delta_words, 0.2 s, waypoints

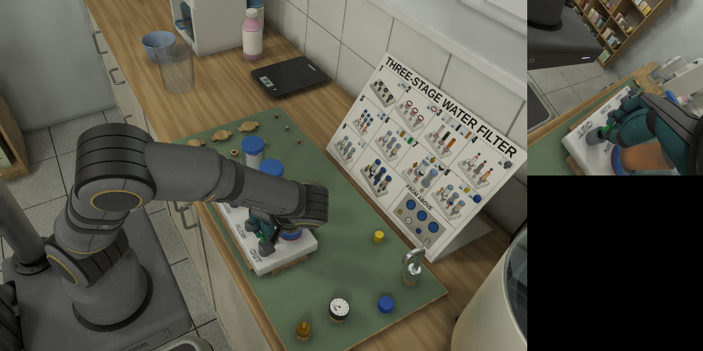R -5 721 517, 0 100 0, -61 1 79, 6, tips 13 31 104, 18 49 105, 3 48 105. Base. Camera 822, 0 72 69, 100 1 0

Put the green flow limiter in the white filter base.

R right 2 down 1 near 2 close 6t500507498i499496499m501498499 B500500500
